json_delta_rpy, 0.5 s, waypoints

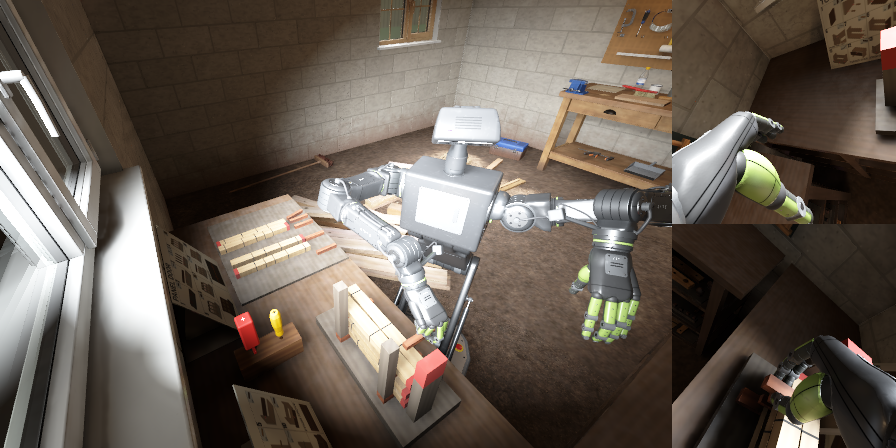R 490 114 212, 0 -1 -100, 43 90 -1, 11, tips 15 34 124, 24 60 125, 6 60 126, -10 43 56, -22 42 51. L 386 383 361, 0 0 -100, -97 -26 0, 96, tips 15 12 123, 21 -106 124, 4 -106 125, -13 -107 122, -28 -104 102. Base. Camera 996 199 896, -66 -46 -59, -55 83 -3

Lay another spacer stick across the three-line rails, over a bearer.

{"right": {"position": {"x": 32.4, "y": -7.2, "z": -7.3}, "rotation": {"roll": 0.7, "pitch": 0.2, "yaw": 0.9}, "grip": 0.00, "thumb": {"thumb_x": 1.1, "thumb_y": 13.0, "thumb_z": -4.1}, "index": {"index_x": -1.6, "index_y": -6.2, "index_z": -2.3}, "middle": {"middle_x": -0.3, "middle_y": -7.1, "middle_z": -2.8}, "ring": {"ring_x": -0.1, "ring_y": 0.2, "ring_z": 0.0}, "little": {"little_x": 0.5, "little_y": -0.4, "little_z": 0.4}}, "left": {"position": {"x": 0.1, "y": 0.1, "z": -0.1}, "rotation": {"roll": 0.1, "pitch": 0.0, "yaw": 0.0}}, "base": {"forward": 0.1, "left": 0.2, "turn_left": 0.0}}
